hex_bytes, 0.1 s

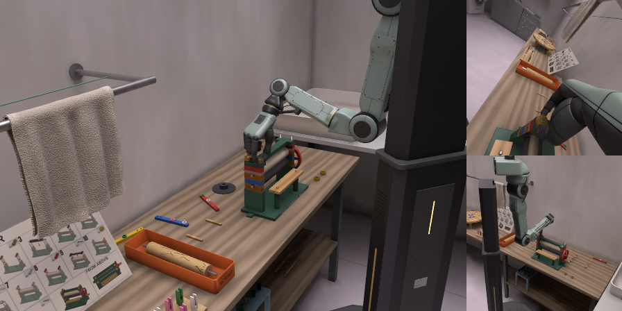R 80 630 1465, 0 100 0, -77 0 -64, 9, tips 20 36 149, 21 77 150, 8 52 88, -13 49 78. Base. Camera 866, -1 39 92, 100 3 0

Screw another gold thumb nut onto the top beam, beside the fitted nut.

80080080480280391CFFF8008008008017F47FD80180A7E58008017EB800800800
